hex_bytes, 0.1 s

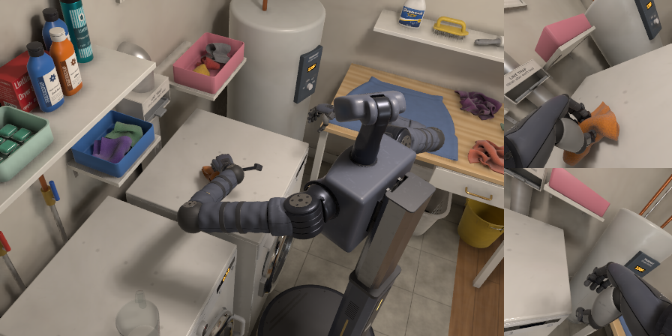R 339 1238 1499, -24 97 8, -58 -21 79, 42, tips 15 19 124, 21 75 125, 4 75 125, -13 76 122, -27 78 109. L -30 1323 1287, -8 94 32, 32 33 -89, 10, tips 16 -36 123, 21 -60 125, 4 -62 125, -13 -58 122, -28 -59 110. Base. Camera 2224, 4 71 70, 100 -6 0

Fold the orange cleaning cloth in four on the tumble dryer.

8008008008008008008FA800800800800800800800800800800800800800800800800800800800800800FFF800800800800800800800800800800800800800800800800800800
